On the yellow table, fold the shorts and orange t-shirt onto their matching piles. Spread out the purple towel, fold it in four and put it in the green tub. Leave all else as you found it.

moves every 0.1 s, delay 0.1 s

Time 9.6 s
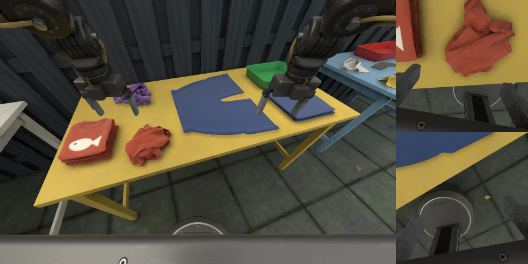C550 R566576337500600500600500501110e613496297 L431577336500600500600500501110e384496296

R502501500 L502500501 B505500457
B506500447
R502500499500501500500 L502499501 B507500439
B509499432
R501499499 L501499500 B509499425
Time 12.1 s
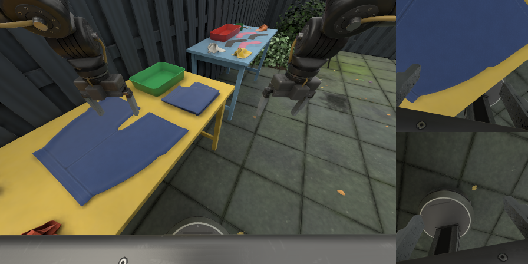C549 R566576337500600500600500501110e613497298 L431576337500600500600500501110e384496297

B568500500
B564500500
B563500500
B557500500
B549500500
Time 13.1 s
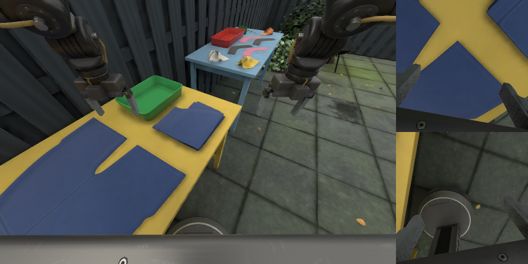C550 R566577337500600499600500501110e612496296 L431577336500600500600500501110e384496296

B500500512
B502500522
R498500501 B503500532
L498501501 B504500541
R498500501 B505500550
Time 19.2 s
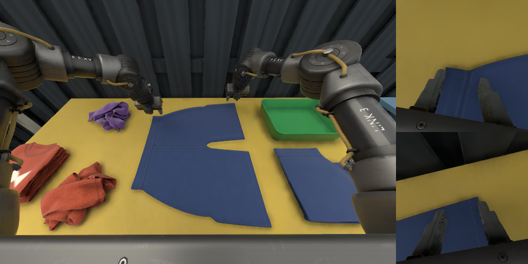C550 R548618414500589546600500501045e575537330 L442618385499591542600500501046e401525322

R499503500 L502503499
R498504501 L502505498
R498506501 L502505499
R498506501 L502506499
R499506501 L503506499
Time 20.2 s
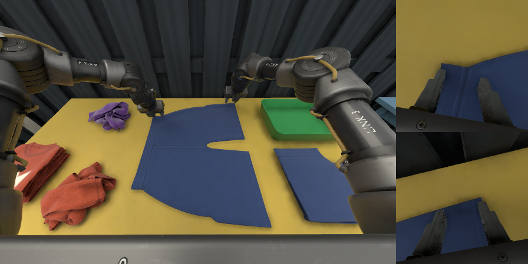C550 R547622415500589545600500501045e573540331 L444622384499591542600500501046e402528323

R500506500 L500506500
R500506500 L500506500
R500506500 L500506500
R500506500 L500506500
R500506500 L500506500e497509501
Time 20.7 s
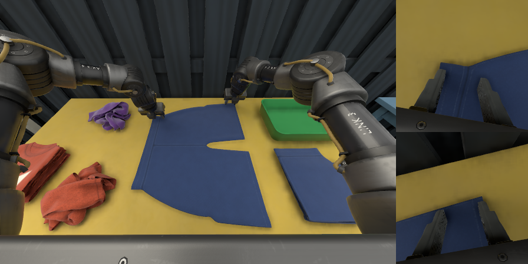C550 R547625415500589546600500501045e573542331 L444625384499591542600500501046e402530323

R500506500 L500506500e496511501
R500506499 L500506500e496512501
R500507499 L500507499
R500500500 L500499500e500496499
L500499500e501494499
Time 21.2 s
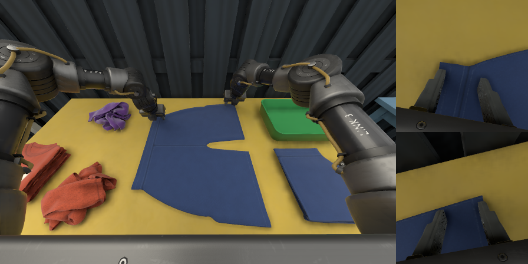C549 R547627416500589546600500501044e573544331 L444628384499590543600500501046e401535324

Le499498499
hold
hold
hold
hold
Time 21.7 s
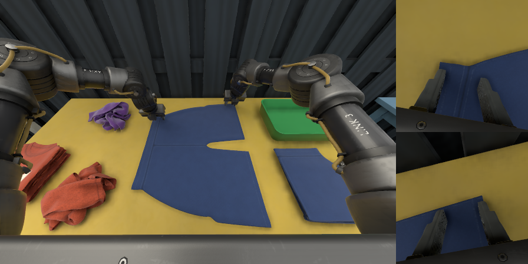C550 R547627415500589546600500501045e573544331 L444627384499591542600500501046e401534324

R499501500 L500501500
R499502501 L500502500
L500503501
L500503501
R500503501
hold
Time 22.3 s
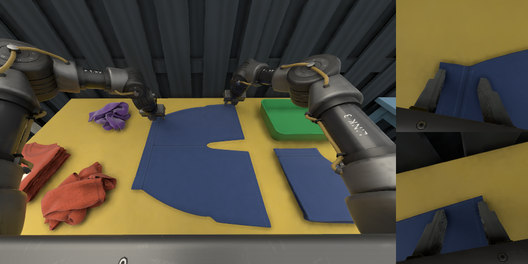C549 R547627416500589546600500501044e572544331 L444628384499591542600500501046e401534324

hold
R500503501500500500490 L500503501500500499490
R500503501500500500490 L500503501500500499490
R500503501499500500490 L500503501500500500490
R500503501499500500490 L500504501499500500490
R500503501500500500490 L500504501499500500490
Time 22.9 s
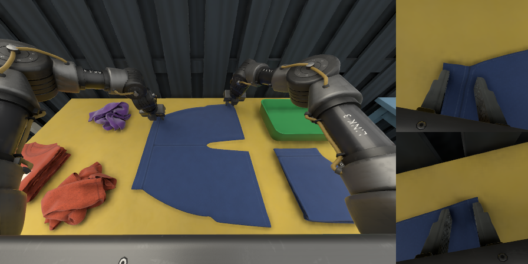C549 R547627416500589545600500501025e572544332 L444628384499590543600500501036e401534324

R500504501500500500490 L500503501499500500490
R501504501500500500490 L499504501500500500490
R500504501499500500492 L498504501500500500490
R500504501499500500494 L498504500500500500492
L498504500499500501493
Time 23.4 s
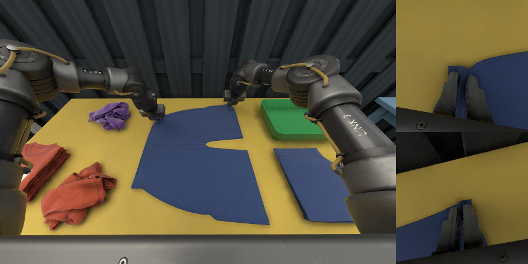C549 R547627416499589546600500501005e572544332 L444627384500590543600499501009e401534324

L498505501499500501495
L499505501
hold
R501504501500500500490 L499504501
hold
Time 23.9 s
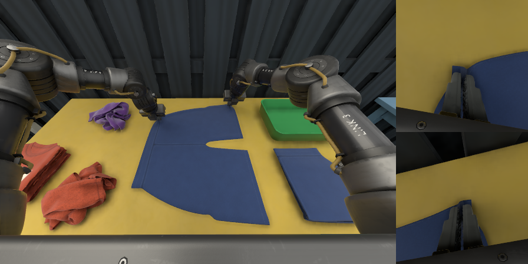C549 R547627416499589545600500501003e572544332 L444627384500590543600500501005e401534324

hold
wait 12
R501501500 L499503500
R501496499 L499500499
R501490496 L498497498
R501482493 L498492496
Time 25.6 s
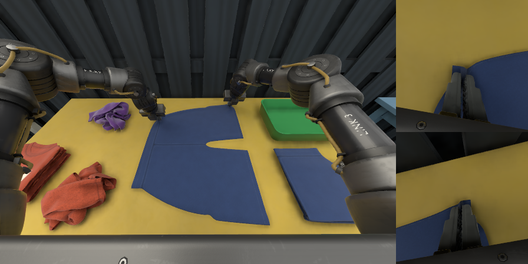C550 R547627415499589545600500501003e573544331 L444627384500591542600500501005e401534324

R501476490 L499488494
R501472488 L500485493
R501471486 L500485493
R500470485 L499485493
R500470484 L500485493
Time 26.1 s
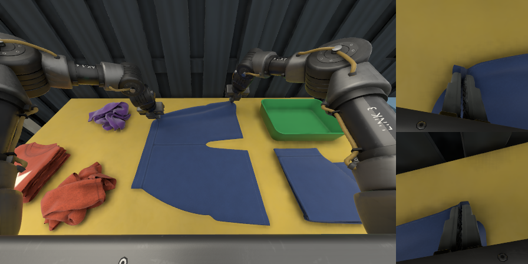C550 R547616410499589546600500501003e579534329 L444622381499591542600500501005e399530322

R500469483 L500485492
R500470482 L500485492
R500470481 L500486491
R500470481 L499486491
R500470480 L499486492
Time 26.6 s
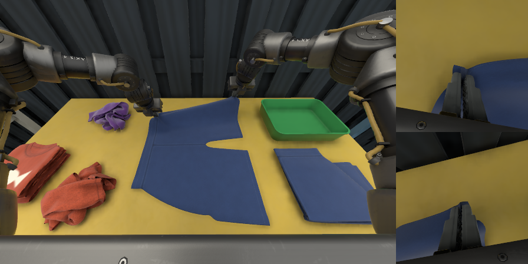C550 R547601402499589546600500501003e585523325 L444615377499591542600500501005e397525320

R500471479e509475488 L500487492
R500472478 L500487491
R500473477 L500487491
R499474477 L500487490
R500474477 L500487490
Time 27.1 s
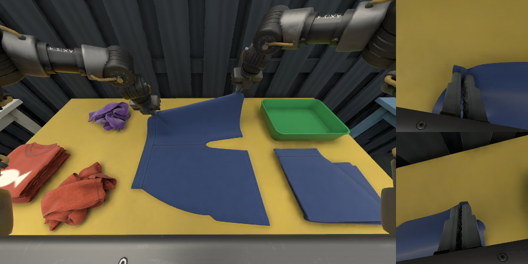C550 R547587392499589546600500501003e591512319 L444608373500591542600500501005e395521318

R500475476 L499488490
R500475475 L500488490e498488494
R500477474499499499500 L500488490e500487494
R500477474498499499500 L500488489
R500478473498500500500 L500488488
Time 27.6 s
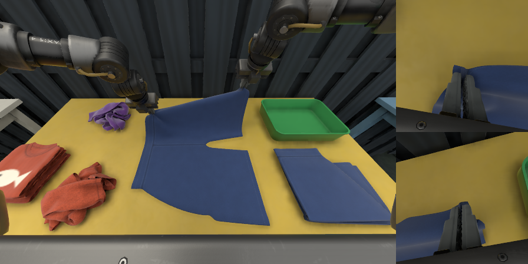C550 R547575380499589546600500501003e595503312 L444602368500591542600500501005e394515315

R500479473498500500500e504478482 L499489488
R500481474498500500500e501475480 L500490489
R500483477e500478482 L500491490
R500486480498500499500 L499493491
R501490485 L499495494
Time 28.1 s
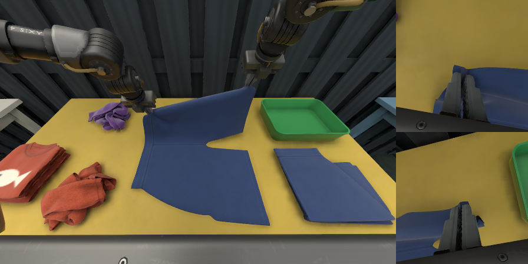C550 R547565368499590544600500501003e597493304 L444597363500591542600500501005e393511312

R501494490 L500497496
R500497494499500500500 L500498498
hold
hold
hold
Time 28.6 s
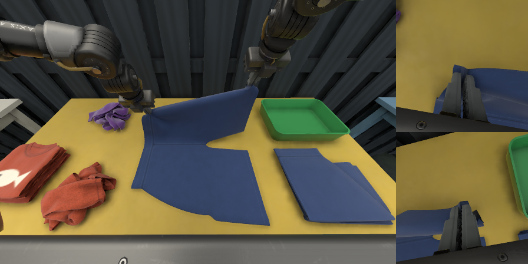C550 R547562363500591542600500501003e598491301 L444595361500591542600500501005e392509311

hold
hold
R501499500
hold
hold
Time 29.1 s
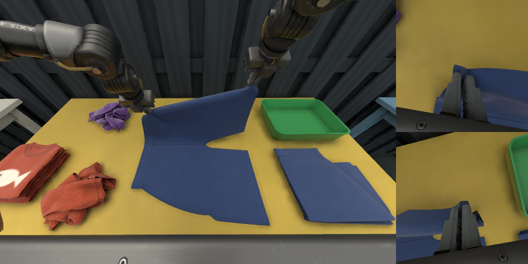C550 R547563363500591542600500501003e598491301 L444595361500591542600500501005e392510311

B495500500
B482500500
B467500500
B454500499
B446500499
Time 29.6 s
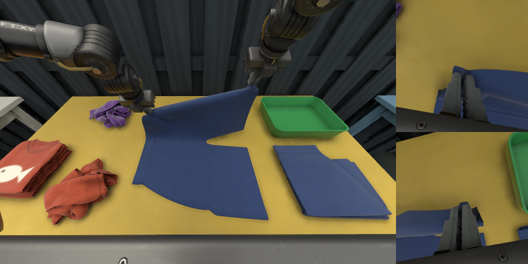C550 R547563362500591541600500501003e598490300 L444596361500591541600500501005e392509309

B443500500
B447500500
B454500500
B465500500
B479500498
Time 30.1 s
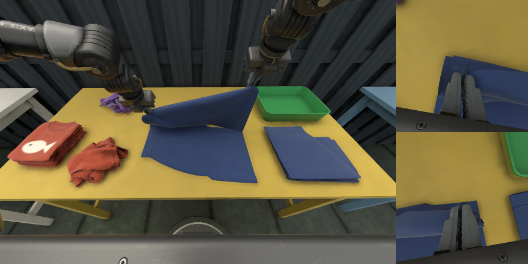C549 R547562363500591542600500501003e598491302 L444595361500591542600500501005e392510312

hold
hold
hold
hold
hold
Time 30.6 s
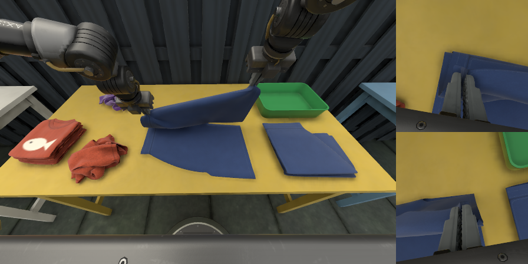C550 R547562358499591542600500501003e599489294 L444595356499591543600500501005e390508304

hold
hold
hold
hold
hold
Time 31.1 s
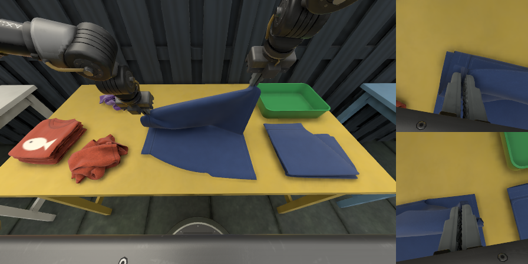C551 R547563357500591542600500501003e599489293 L444595355500591542600500501005e391508303

hold
R502501498 L501500498500500500500
hold
hold
hold
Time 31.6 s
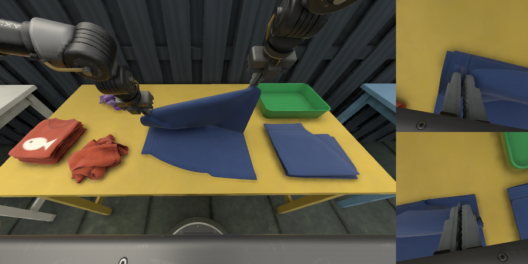C551 R547563357500591542600500501003e600489292 L444595355500591542600499501005e391508303

hold
hold
L500501498
hold
hold
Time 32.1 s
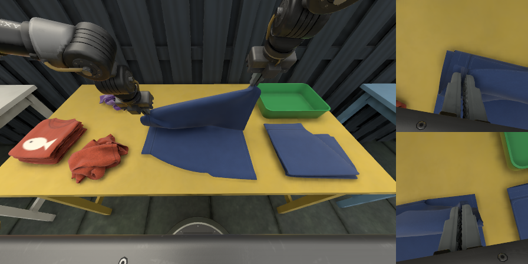C551 R547563357500591542600500501003e600489292 L444595355500591542600499501005e391508303

hold
hold
hold
hold
hold
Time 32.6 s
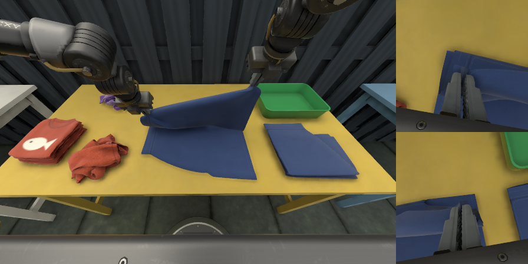C551 R547563357500591542600500501003e600489293 L444595355500591542600499501005e391508303

hold
hold
hold
hold
hold
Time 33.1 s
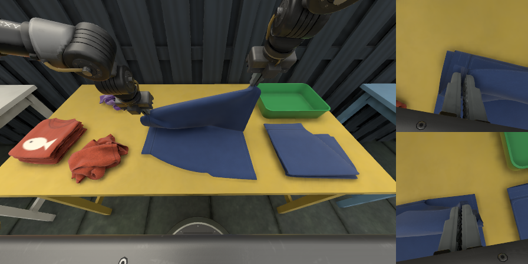C551 R547563357500591542600500501003e600489293 L444595355500591542600499501005e391508303

hold
hold
hold
hold
hold
hold
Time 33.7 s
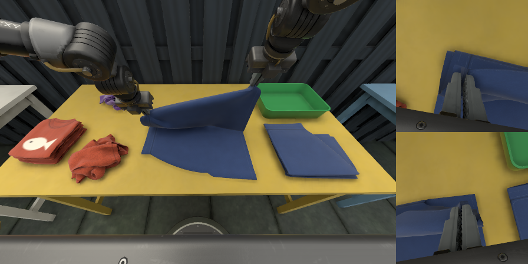C551 R547563357500591542600500501003e600489293 L444595355500591542600499501005e391508303

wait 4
R500502494 L500501497
R500504490 L501502496501500501500
R500506485 L501503494502500501500
R501508480 L501504492502500500500
R501511476 L500505491503500500500
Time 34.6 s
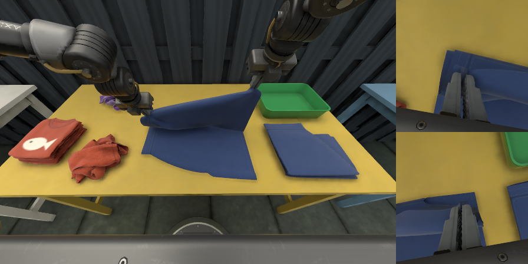C551 R547564355500591542600500501003e601489292 L444596355500590543600500501005e391508303

R500513474 L500506490503500500500
R500515472499500500500 L501507490503500501500
R500517471498500500500 L501507490503499501500
R500518471 L501508490504499501500
R500519472498500500500 L501508490504500500500
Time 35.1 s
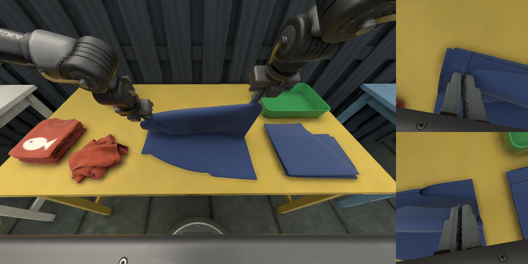C551 R547570343500591542600500501003e604490291 L444598351500588548600500501005e391509304

R500520473497500500500e497508510 L501508490504500500500
R500520474e496509511 L501508489503500500500
R500520475497500500500 L501508490503500500500
R500521475 L501509490504500501500
R500522477497500500500 L501509490504499501500
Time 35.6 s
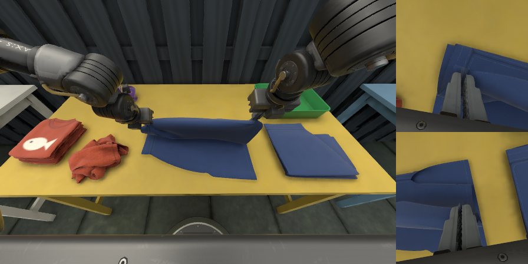C551 R548580332500592539600500501003e604491293 L445602347500585553600499501005e393511306

R500523478497500499500 L501510490504499501500
R500523479496500499500 L501510491504500500500
R499524479495500500500 L501511490504500500500
R499525479494500500500e498519516 L501511490504499501500
R500526481493500500500e497519516 L502511490504499501500
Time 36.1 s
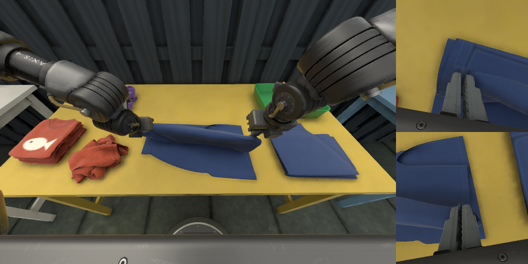C551 R548591322500594534600500501003e601495298 L444607344501581558600499501005e397514309

R501528480493499499500e497520517 L502511490504500501500
R502529479492498499500e496519516 L502512490503500501500
R502530478492498499500e497521516 L502512490503500500500
R502529478492498499500e500524516 L502511490503500500500e508514509
R503527479493498499500 L502511490504500500500e509512507
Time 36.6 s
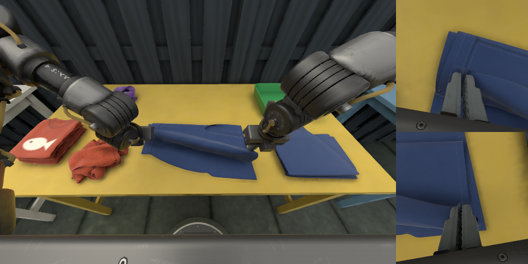C551 R547603316500597523600500500003e597500303 L445612340500578563600499501005e405517314

R503523482494498499500 L503509491e509509505
R503518485495498499500 L503507492502499501500e503508504
R502513488496499499500 L502505493e499506502
Le491507501
hold
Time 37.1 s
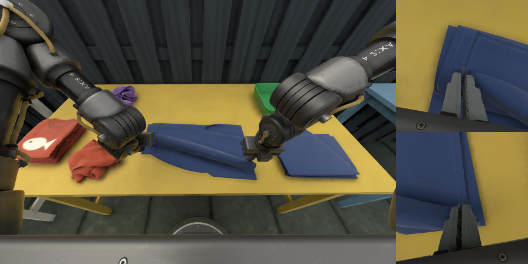C551 R548613311500599515600500500003e595507309 L445615338500575566600499500005e417516317

R501501495
L501502495
hold
R501499496499498500500 L501501496500500500500
R501496498499497501500 L501499497500502500500
